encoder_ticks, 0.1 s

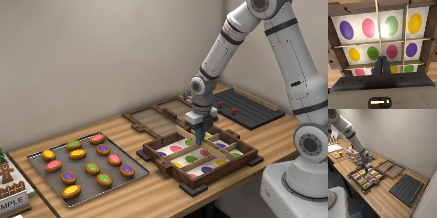R joints 59 26 127 0 27 9, 271 -353 69, 0 0 -100, -93 -37 0, 2. Torso joints 540. Base. Camera 763 860 869, -25 -85 -46, -96 28 1
2720,2340,3492,2048,2360,2150,2,540,0,0,2048

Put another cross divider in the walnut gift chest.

2720,2353,3493,2048,2345,2151,0,540,0,0,2048
